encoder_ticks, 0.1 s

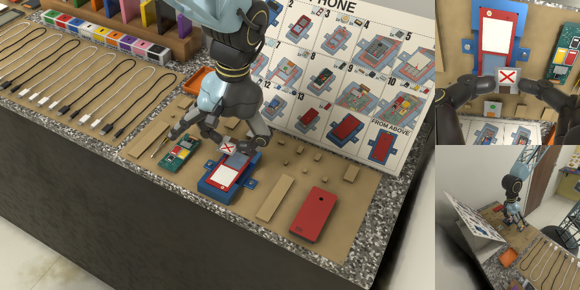R joints 8 51 27 90 -29 47 -102, 782 122 46, -2 -2 -100, -68 74 1, 30, tips 0 -29 158, 30 114 166, 0 25 160, -30 113 166. Torso joints 605. Base. Camera 537 -428 673, 26 64 -72, 93 -37 0
2138,2633,2350,3074,1713,2584,891,30,0,-29,158,30,114,166,0,25,160,-30,113,166,605,0,0,2048

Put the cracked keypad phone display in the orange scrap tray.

2109,2639,2367,3066,1690,2617,843,28,0,-28,157,30,115,165,0,24,160,-30,115,165,605,0,0,2048
